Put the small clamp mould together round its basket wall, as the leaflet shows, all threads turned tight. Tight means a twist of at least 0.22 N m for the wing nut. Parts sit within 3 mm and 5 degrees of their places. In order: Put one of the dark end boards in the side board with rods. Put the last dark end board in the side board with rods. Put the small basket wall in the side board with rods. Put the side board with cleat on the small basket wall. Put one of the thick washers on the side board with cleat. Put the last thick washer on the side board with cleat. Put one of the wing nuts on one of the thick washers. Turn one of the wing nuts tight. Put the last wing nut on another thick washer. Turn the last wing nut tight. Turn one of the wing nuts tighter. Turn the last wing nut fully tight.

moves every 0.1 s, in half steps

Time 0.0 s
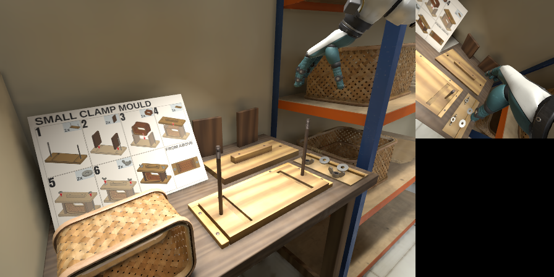C521 R577522405500600500435500576096t515488623i521606624m504606625r487607622l472604602e652421367

R500496498
B503502501
B511506505
R496498498 B523511511
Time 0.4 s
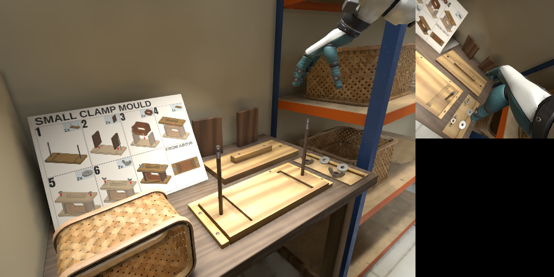C521 R574522406499600500434499575096t515488623i521606624m504606625r487607622l472604602e650421368

B533516515
B538519518
B541521519
B539520518
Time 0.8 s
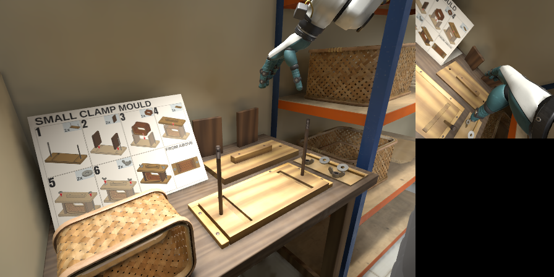C521 R549522412500600500430500571096t515488623i521606624m504606625r487607622l472604602e628421377

B532517515
B522511510
B511506505
hold
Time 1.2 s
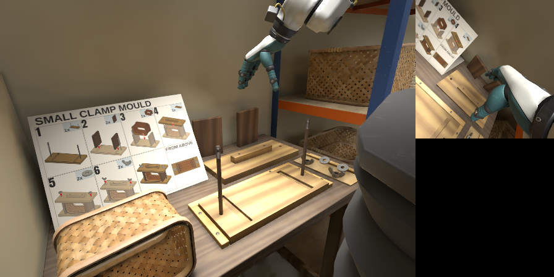C521 R536522414500600500428500570096t515488623i521606624m504606625r487607622l472604602e617422382

hold
hold
hold
hold
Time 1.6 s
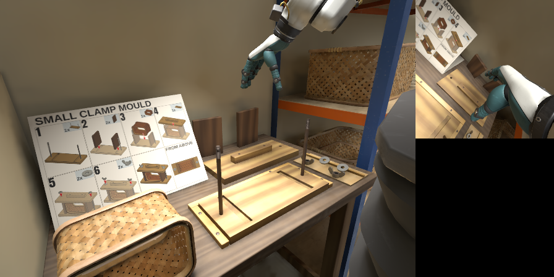C521 R538522413500600500428500570096t515488623i521606624m504606625r487607622l472604602e615422382

hold
hold
hold
R502496496
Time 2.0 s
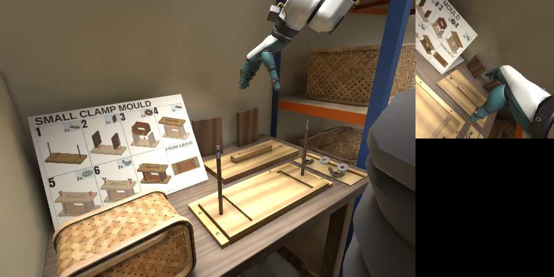C521 R537522413500600500428500570096t515488623i521606624m504606625r487607622l472604602e615422382

hold
hold
hold
R500496500
R502492504504500500500
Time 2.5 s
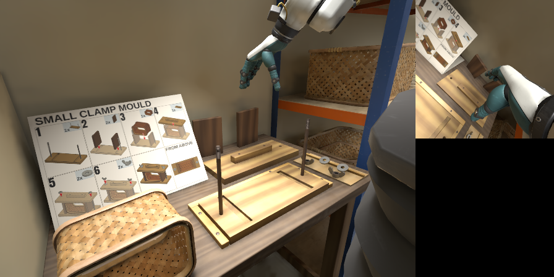C521 R537522413500600500428500570096t515488623i521606624m504606625r487607622l472604602e615421382

R507486512506500502500
R511482515510498501500
R516478523512498501500
R518474527514498501500
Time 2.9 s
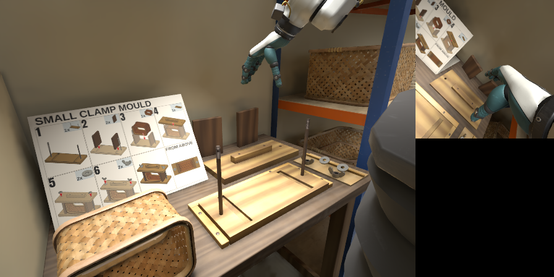C521 R540519418499600506428495569096t515488623i521606624m504606625r487607622l472604602e620423381

R520470533516500501500
R525468534518500501500
R529464538522500498500
R535464539522500498500
